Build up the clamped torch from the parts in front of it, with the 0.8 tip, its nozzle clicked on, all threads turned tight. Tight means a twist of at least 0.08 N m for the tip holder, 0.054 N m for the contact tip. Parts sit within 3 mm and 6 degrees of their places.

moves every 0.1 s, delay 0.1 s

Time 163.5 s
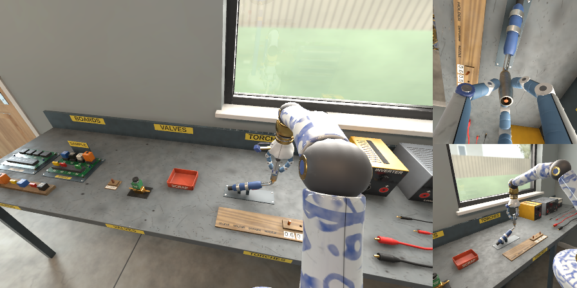C538 R562630378502600502546497589025t500481646i519510646m483510647e547552299

Rt500493500i504503500m494503499
Rm497502500
R500498500
R500493500
R500487500t500499500i501501500m499500500
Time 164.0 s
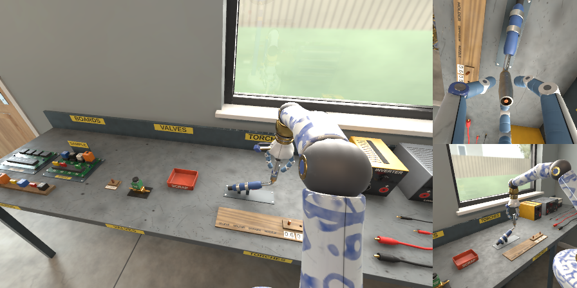C538 R562630378502600502546497589039t500473646i524513646m476514646e547551299

R500481500
R500476500t500498500i502501500m498501500
R500470500m499501500
R499465497t500497500i502501500m498501500
R497465486
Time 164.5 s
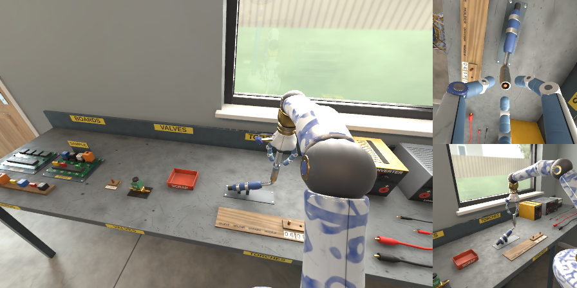C538 R562617378502600502546497589042t500471646i525514646m475515646e547550297

R495467474t500497500i502501500m498501500
R494472465
R494479463t500498500i502502500m498502500
R495485468m498501500
R496489476t500498500i502502500m498502500
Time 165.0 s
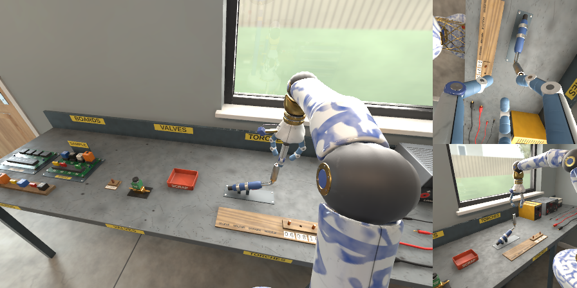C538 R559603362502600503546496589048t500467646i528516646m472516647e545541280

R498493485i502501500m498501500
R499496491
R499498495
hold
hold
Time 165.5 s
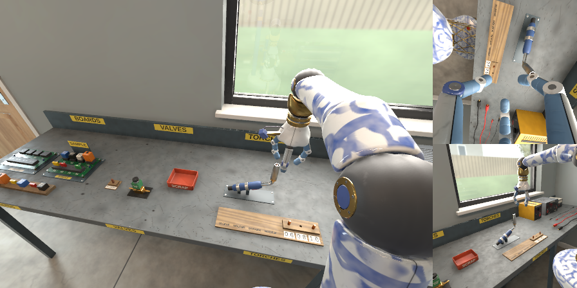C538 R558600356502600502546497589053t500466646i530517646m470517647e545539275

hold
hold
hold
hold
hold
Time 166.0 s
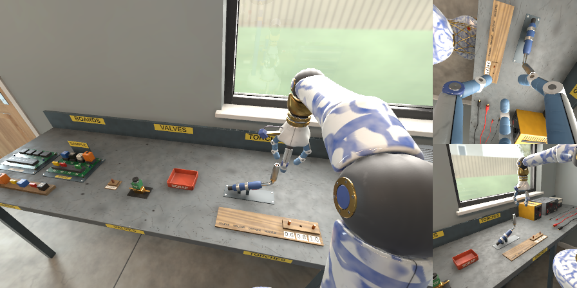C538 R558600356502600502546497589053t500466646i530517646m470517647e545539275

hold
hold
hold
hold
hold
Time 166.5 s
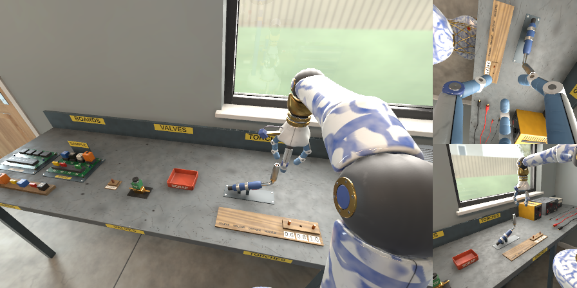C538 R558600356502600502546497589053t500466646i530517646m470517647e545539275

done
